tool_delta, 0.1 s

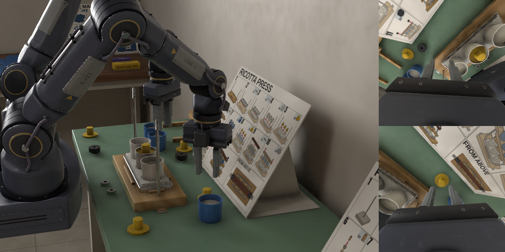R 42 565 1316, 0 100 0, 91 0 -41, 35. L -75 513 1518, 0 100 0, -56 0 -83, 35. Base. Camera 645, 0 32 95, 100 0 0

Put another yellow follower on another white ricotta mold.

R500500500500500500500 L490452513500500500500 B500500500
